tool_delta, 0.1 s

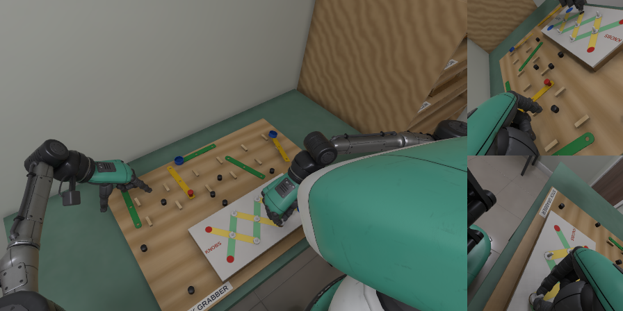R 134 644 382, 10 99 6, -86 12 -50, 0, tips 15 37 124, 17 53 125, 7 45 63, -10 43 56, -22 42 51. L -262 617 422, 0 100 0, -86 0 -51, 71, tips 15 12 123, 15 -106 124, 7 -43 74, -10 -40 66, -22 -39 60. Base. Camera 1502, 1 73 68, 100 -2 0

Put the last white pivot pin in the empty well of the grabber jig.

R498502505500499500501t501510497i502490496m500500500r500500500l500500500 L500500500500500500485t500486502i500509502m500500500r500500500l500500500 B500500500
